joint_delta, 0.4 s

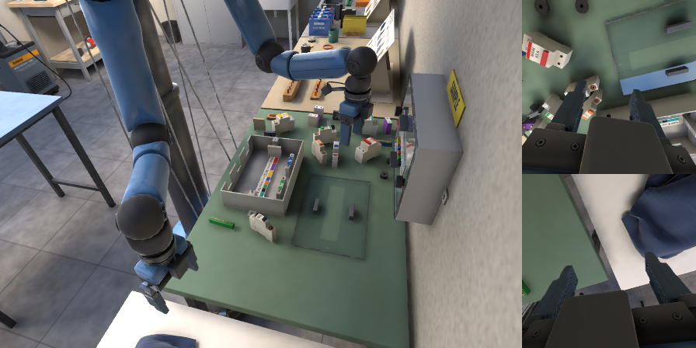R joints 48 11 96 0 -107 -48, 362 -528 132, 0 0 -100, 0 -100 0, 94. L joints -17 27 80 0 -107 1, 569 65 171, -1 0 -100, -27 -96 1, 60. Torso joints 832. Base. Camera 719 -727 738, -38 64 -67, 89 45 -8

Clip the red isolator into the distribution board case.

L608508408500586274500 B500500500
